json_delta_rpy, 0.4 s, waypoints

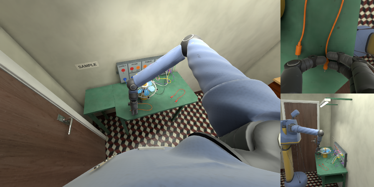R 566 -50 3, 1 5 -100, -100 2 -1, 1, tips 0 -14 158, 15 7 159, -15 12 161. Base. Head -12 53. Camera 130 -21 855, 59 -13 -80, -22 -98 0

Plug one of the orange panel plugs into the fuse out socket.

{"arm": {"position": {"x": 9.5, "y": 35.3, "z": 69.3}, "rotation": {"roll": -0.2, "pitch": 0.1, "yaw": -4.2}, "grip": 0.00, "thumb": {"thumb_x": 0.0, "thumb_y": 7.8, "thumb_z": -3.9}, "index": {"index_x": 0.0, "index_y": -4.3, "index_z": -2.3}, "middle": {"middle_x": 0.0, "middle_y": -9.1, "middle_z": -4.0}}, "base": {"forward": 0.0, "left": -0.1, "turn_left": 0.0}}
